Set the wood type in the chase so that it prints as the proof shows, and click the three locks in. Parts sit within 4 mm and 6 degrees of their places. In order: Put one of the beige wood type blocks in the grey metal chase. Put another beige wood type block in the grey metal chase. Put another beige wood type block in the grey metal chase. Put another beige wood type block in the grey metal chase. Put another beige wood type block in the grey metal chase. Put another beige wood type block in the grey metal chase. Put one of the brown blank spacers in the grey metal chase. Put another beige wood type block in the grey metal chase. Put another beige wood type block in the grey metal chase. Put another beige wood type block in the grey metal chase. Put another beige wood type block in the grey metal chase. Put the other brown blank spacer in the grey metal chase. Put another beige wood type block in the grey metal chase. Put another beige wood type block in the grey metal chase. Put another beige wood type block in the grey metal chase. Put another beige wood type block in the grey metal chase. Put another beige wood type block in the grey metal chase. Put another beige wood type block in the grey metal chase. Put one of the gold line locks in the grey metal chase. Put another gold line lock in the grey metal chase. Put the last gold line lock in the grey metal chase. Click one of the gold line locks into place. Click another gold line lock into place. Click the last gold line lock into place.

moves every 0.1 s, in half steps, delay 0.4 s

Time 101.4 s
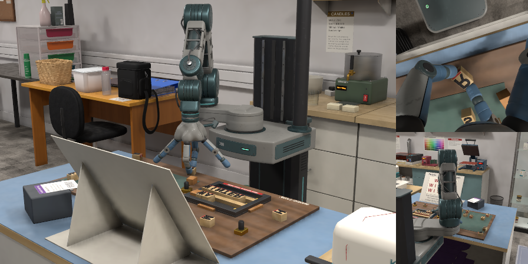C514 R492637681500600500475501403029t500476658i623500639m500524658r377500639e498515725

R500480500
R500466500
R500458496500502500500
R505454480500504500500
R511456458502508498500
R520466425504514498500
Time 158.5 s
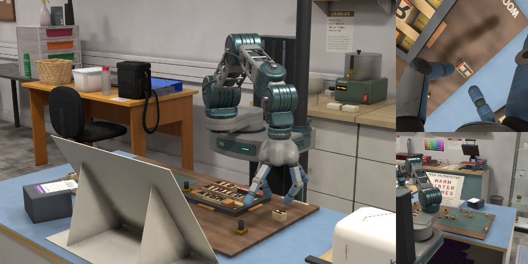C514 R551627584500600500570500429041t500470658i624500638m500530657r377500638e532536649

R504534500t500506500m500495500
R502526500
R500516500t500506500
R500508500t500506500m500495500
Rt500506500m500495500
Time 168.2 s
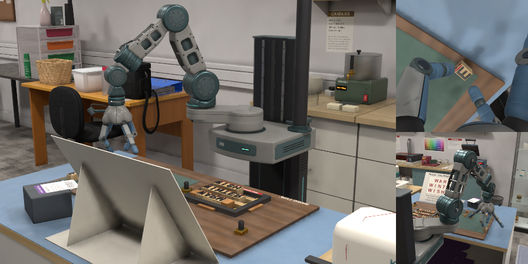C514 R426630714500600500581500559040t500470657i624500638m500530657r376500638e475516733

Rt500505500m500496500
R500502500t500505500m500496500
Rt500501500m500501500
Rt500501499i499500501m500497499r501500501
Ri497500502r503500502
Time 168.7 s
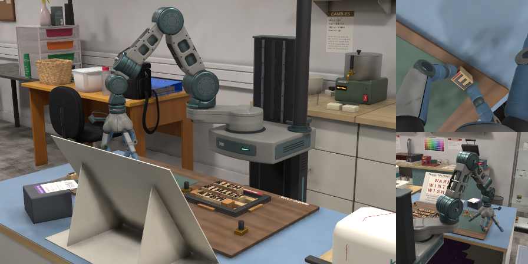C514 R426636714500600500581500559030t500476658i624500638m500525657r376500638e471518732

Rt500503499i497500503m500495499r503500503
Ri496500503r504500503
R500492500i495500504r505500504
R500482500
R500470500r503500503
R504462496500496500500e524490513
R518460484500484500500e534486513
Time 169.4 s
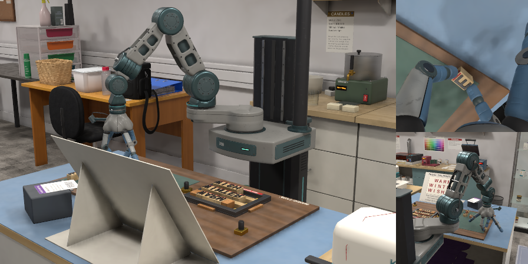C514 R426636714500600500581500559029t500477658i619500642m500525658r381500642e471517732

R537462471500468500500i499500501m500496498r499500499
R564470446500444502500r497500498
R588482426500422502500
R602492415500410504500
R606498413500406504500
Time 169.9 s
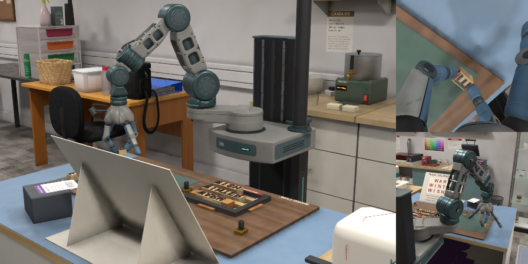C514 R430627711499600500574501568029t500477658i617500644m500525658r383500645e479514734

R606500411500406502500e534494489
R606500413500406502500e520500491
R606500413500406504500e514502484
R608500411500406504500
R608500411502404504500
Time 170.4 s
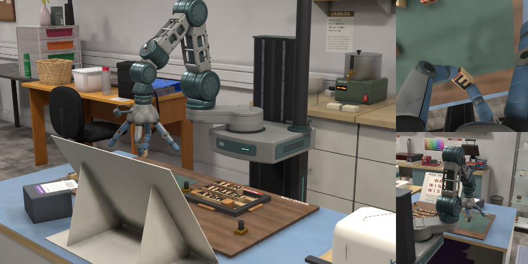C514 R455624689496600498502502600029t500477658i616500645m500525657r381500643e493511731

R606500411502404504500
R606500413502406506500
R606500413502408506500
R608500411504406506500
R606498411504406508500
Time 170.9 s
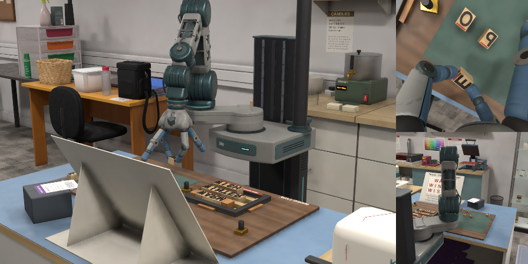C514 R484624666494600496424498565029t500477658i616500645m500525657r381500643e497511721

R606500413504406508500
R606502415504408508500
R602506417504412508500
R592510424504418508500
R568516444502438506500
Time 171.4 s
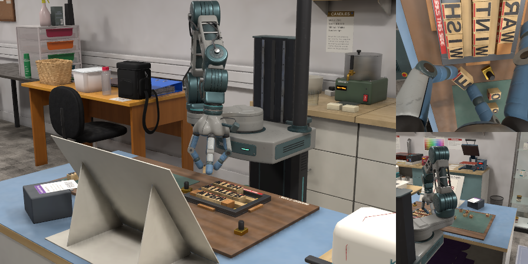C514 R512624642492599494402491484029t500477658i616500645m500525657r381500643e506513701

R541520465500462504500
R518514484500484502500
hold
hold
R500498500498500498500
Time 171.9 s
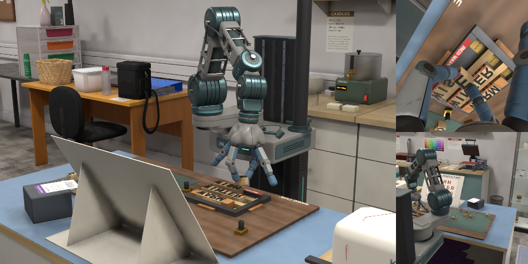C514 R532627625490599492431487429029t500477658i616500645m500525657r381500643e519518683

R500500500
hold
hold
R500510502
R500518504498498498500
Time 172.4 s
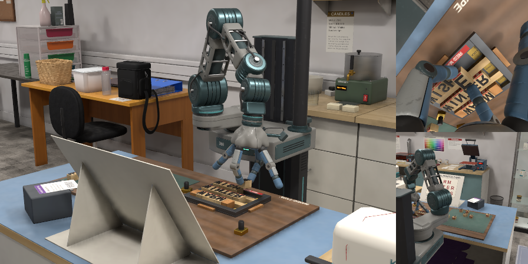C514 R533628624491599491433487427029t500477658i616500645m500525657r381500643e519518683

R500520504
R498518504
R498512502
R498506502
R498502504
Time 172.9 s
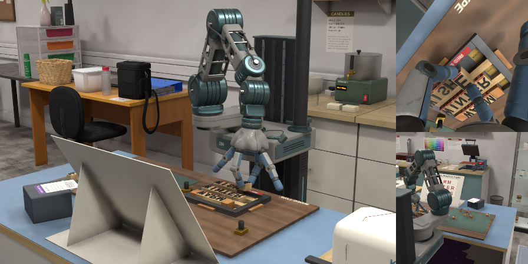C514 R533631625491599490433487427029t500477658i616500645m500525657r381500643e519519682

R500502504502500498500
R498504502506500494500
R496504498512500488500
R494506498514500486500
R492508500512500488500
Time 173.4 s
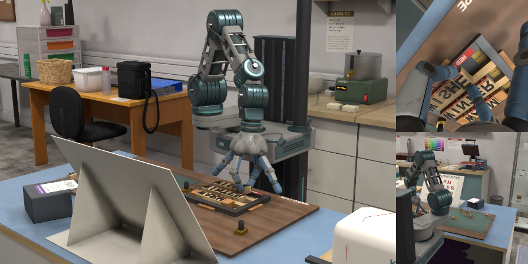C514 R533633626492599490433488427029t500477658i616500645m500525657r381500643e519519681

R494506502
R496504502
R498502502
hold
hold
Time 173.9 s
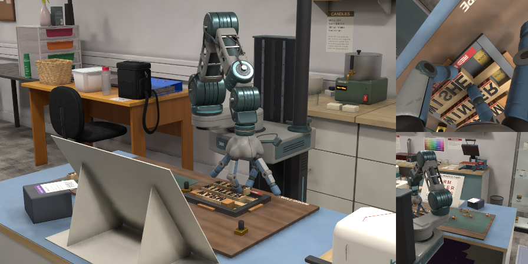C514 R532635626501600500432500426029t500478658i616500645m500525658r381500643e516521677

Rt500501500m500496499
R498502500m500499500
Rt500499500m500501500
R500498500t500497500m500503500
R502496502t500496500m500504500
R502490502t500500499m500501500
R502484502t500495500i501500499m500504500r499500499
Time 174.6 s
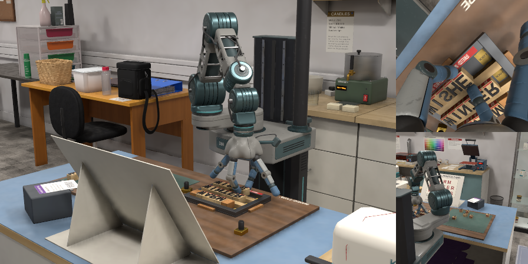C514 R531635626501600500432500426029t500477658i616500645m500525658r381500643e516521677

R498478502502498500500t500496500i505500496m500502500r497500497
R482470506502484500500i506500495r496500497
R458466509500468500500i506500495r496500497
R425474518498444500500
R399484523500422500500r498500498
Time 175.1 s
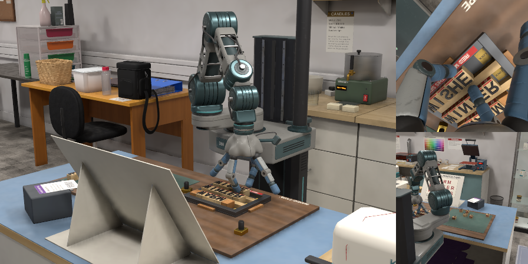C514 R532633626501600500432500426038t500472658i616500644m500529658r381500642e515520679

R385492527500410500500i501500499
R381498529500406500500i501500499
R379500529500404500500
R379500529500402502500
R379500529500402502500
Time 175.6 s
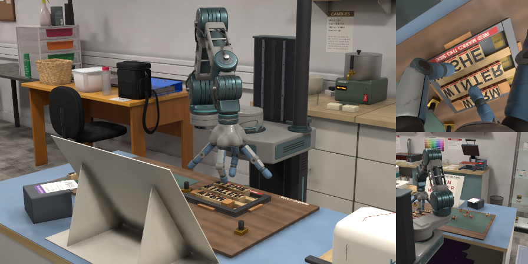C514 R514626630501600500474500403041t500470658i623500639m500530658r377500639e505517689

R381500529500404502500
R381500529500404502500e453514525
R379500529500404502500e451518523
R379500531500404502500
R381500529498404500500
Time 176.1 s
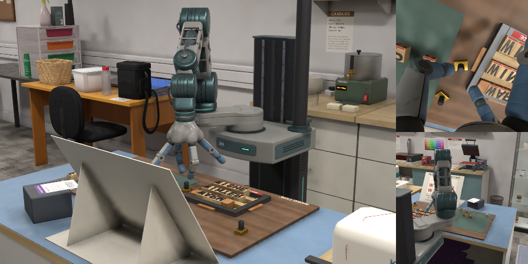C514 R482626638501600500559500419041t500470658i624500638m500530658r376500638e492518696

R387500527498408500500
R395500525498418502500
R423502518500438502500
R452500511500460502500
R478500503500482502500
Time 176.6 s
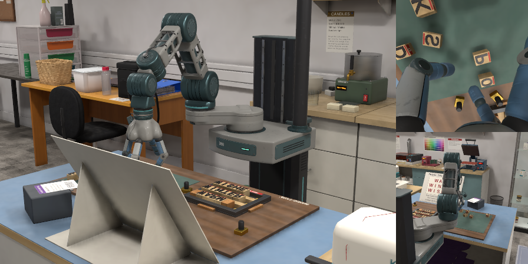C514 R451626646501600500600499493041t500470658i624500638m500530658r376500638e478524700

hold
R500500500500500502500
hold
hold
R502504500
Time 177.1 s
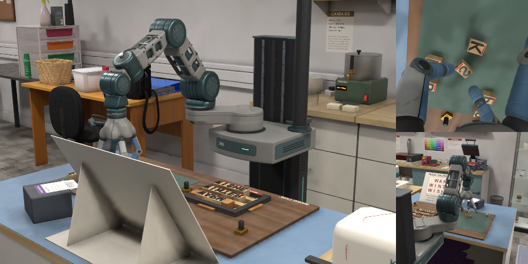C514 R436626650501600500594499534041t500470658i624500638m500530658r376500638e473527701

R504512500
R506522504
R506530506
R504534504
R504534502500498500500t500506500m500494500
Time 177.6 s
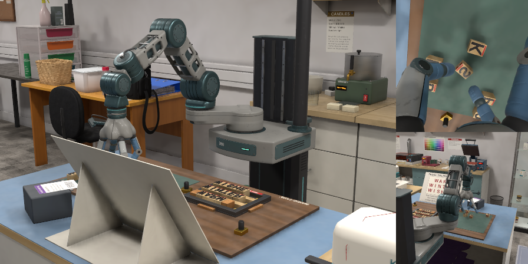C514 R436627650500600500594500534041t500470658i624500638m500530658r376500638e473527700

R502526500
R500516500t500506500
R500508502t500506500m500494500
Rt500501499m500499499
R500500500t500502498i498500502m500496498r501500501
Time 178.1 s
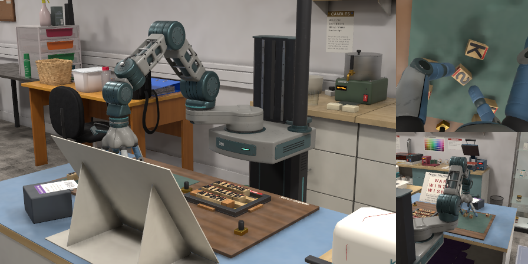C514 R437635651500600500594500535036t500473658i624500638m500528658r376500638e472529698

Ri496500504r503500502
Rt500503499m500495498r503500503
Rr504500503
R500498500r505500504
R500492500
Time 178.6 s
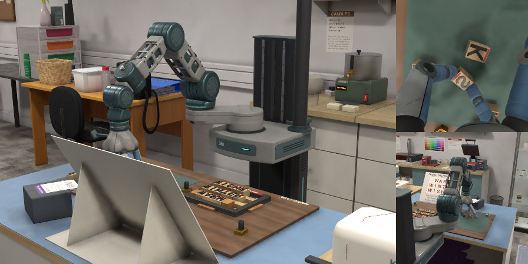C514 R437636651500600500594500535029t500477657i623500639m500525658r376500639e472529698

R500482500
R500468500
R504458500500504500500
R520454495500516500500
R544456487498532500500
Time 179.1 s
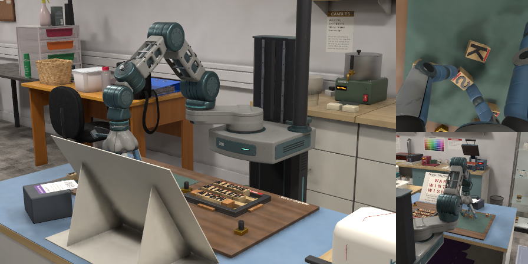C514 R437635651500600500594500535029t500477657i620500642m500524657r383500644e472529699

R579466476498558502500
R605478469498578502500
R621490463496590500500e554480499
R625498461494596500500
R627500465494598500500
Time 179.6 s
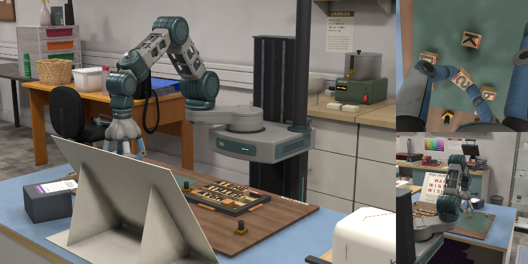C514 R443625649499600499598501517029t500477657i620500642m500524657r383500644e479522702

R627500461494596498500
R627500461492596498500
R627500463490596498500
R627500463490598496500
R627500463490598494500
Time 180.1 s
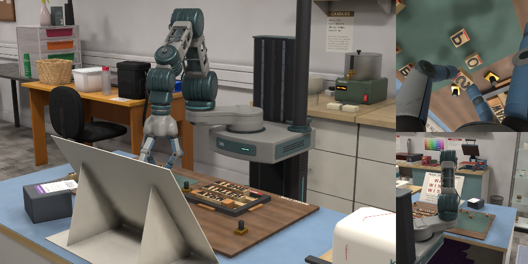C514 R475623639496600496578501438029t500477657i620500642m500524657r383500644e494517699

R625500463490596494500
R627502463490594496500
R621508463488592496500e557514462
R611518467488584494500
R579524478490562494500
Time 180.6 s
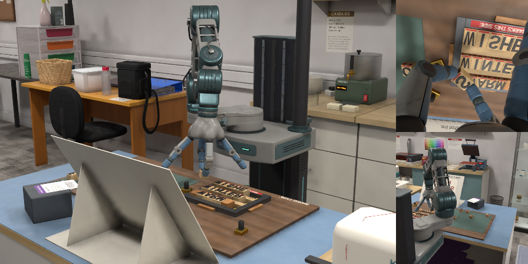C514 R509623629493599492501492400029t500477657i620500642m500524657r383500644e508516691

R550526485494538496500
R522516493496518498500
R506506498
hold
hold
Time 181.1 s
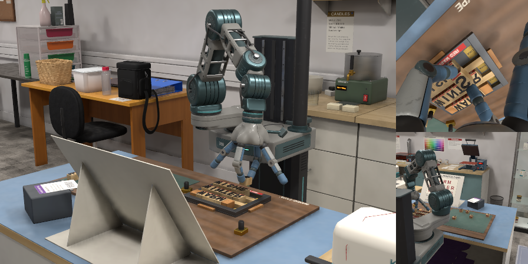C514 R536627621490599490436486425029t500477657i620500642m500524657r383500644e521520681

hold
hold
R500500502
hold
hold
R498498500
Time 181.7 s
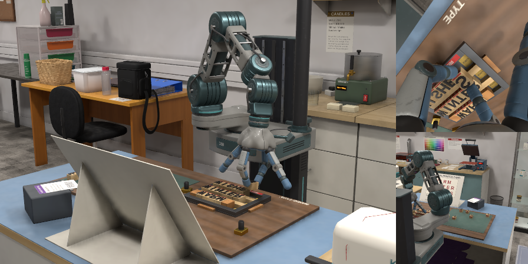C514 R538628620490599489432485428029t500477657i620500642m500524657r383500644e522521681

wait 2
R500510500
R502520500498498498500
R500522502
R498516504
R498510504
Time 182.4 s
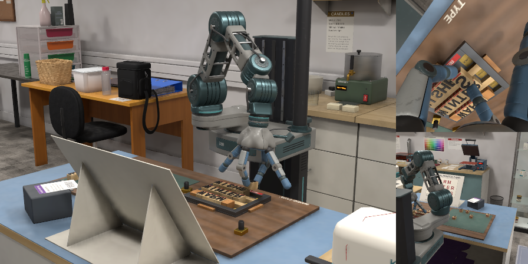C514 R537629621490599489432485428029t500477657i620500642m500524657r383500644e521521681

R500508502
R500504504
R500502504502498498500
R498502502506500494500
R494504498512500490500
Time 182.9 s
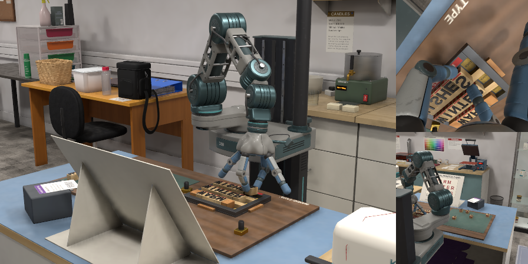C514 R537633621491599488433485427029t500477657i620500642m500524657r383500644e522522679

R494508498514500488500
R492508498512500488500
R494506502508500492500
R494504502502500496500
hold
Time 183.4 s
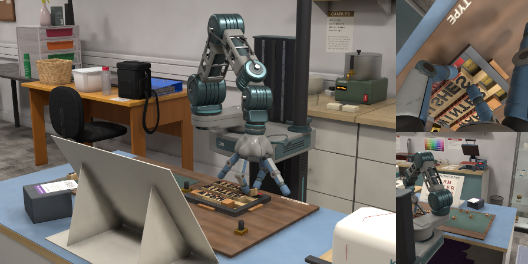C514 R537634621497600495432494426029t500477657i620500642m500525657r383500644e519523677

hold
hold
Rt500501500m500498499
R500502502t500501500m500501500
R500500502t500498500m500502500
